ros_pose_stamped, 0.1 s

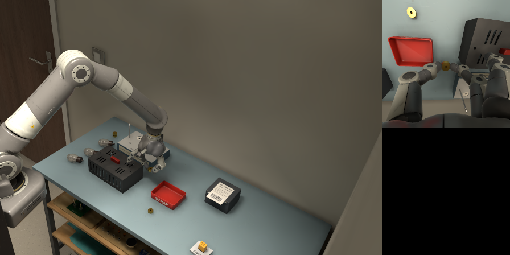R 535 -319 124, 2 6 -100, 20 98 7, 17, tips 0 -22 175, 30 95 176, 0 18 178, -30 95 176. Base. Camera -629 -861 1272, 77 25 -58, 37 -93 9
pose: {position: {x: 0.5353, y: -0.3188, z: 0.1242}, orientation: {x: 0.102, y: 0.994, z: 0.033, w: 0.007}}
gripper: {position: 0.0168}
thumb: {thumb_x: 0.0000, thumb_y: -0.0222, thumb_z: 0.1753}
index: {index_x: 0.0303, index_y: 0.0952, index_z: 0.1761}
middle: {middle_x: 0.0000, middle_y: 0.0179, middle_z: 0.1776}
ring: {ring_x: -0.0303, ring_y: 0.0949, ring_z: 0.1756}
base: {forward: 0.0000, left: 0.0000, turn_left: 0.000}

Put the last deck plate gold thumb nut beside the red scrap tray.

pose: {position: {x: 0.4815, y: -0.3496, z: 0.1090}, orientation: {x: 0.145, y: 0.989, z: 0.036, w: 0.005}}
gripper: {position: 0.0020}
thumb: {thumb_x: 0.0000, thumb_y: -0.0112, thumb_z: 0.1713}
index: {index_x: 0.0303, index_y: 0.0950, index_z: 0.1761}
middle: {middle_x: 0.0000, middle_y: 0.0015, middle_z: 0.1711}
ring: {ring_x: -0.0303, ring_y: 0.0945, ring_z: 0.1758}
